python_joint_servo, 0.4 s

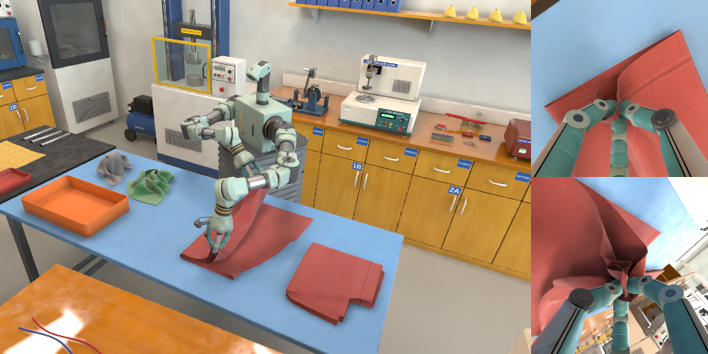R joints 85 -19 -79 91 -115 69 150, 273 355 137, -21 66 -72, -42 60 68, 4, tips 0 -1 147, 10 10 146, -12 9 144. L joints 92 60 -88 59 -121 97 -90, 581 559 62, 22 0 -98, 50 -86 11, 1, tips 0 7 147, 6 -5 148, -8 -5 148. Torso joints 247. Base. Camera 1036 1470 940, -51 -70 -50, -83 56 5
right.servo_j([1.489, -0.327, -1.376, 1.586, -1.999, 1.201, 2.614])
right.gripper.move(0.004)
right.move_thumb(0.000, -0.001, 0.147)
right.move_index(0.010, 0.010, 0.146)
right.move_middle(-0.012, 0.009, 0.144)
left.servo_j([1.598, 1.051, -1.528, 1.027, -2.106, 1.686, -1.574])
left.gripper.move(0.001)
left.move_thumb(0.000, 0.007, 0.147)
left.move_index(0.006, -0.005, 0.148)
left.move_middle(-0.008, -0.005, 0.148)
torso.move(0.247)
base.move(0.000, 0.000, 0.000)

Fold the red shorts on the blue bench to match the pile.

right.servo_j([1.466, -0.328, -1.387, 1.587, -2.023, 1.177, 2.625])
right.gripper.move(0.041)
right.move_thumb(0.000, 0.031, 0.119)
right.move_index(-0.026, -0.016, 0.110)
right.move_middle(0.021, -0.012, 0.115)
left.servo_j([1.488, 1.191, -1.378, 1.046, -1.913, 1.490, -1.598])
left.gripper.move(0.053)
left.move_thumb(0.000, -0.028, 0.121)
left.move_index(-0.034, 0.020, 0.105)
left.move_middle(0.031, 0.019, 0.106)
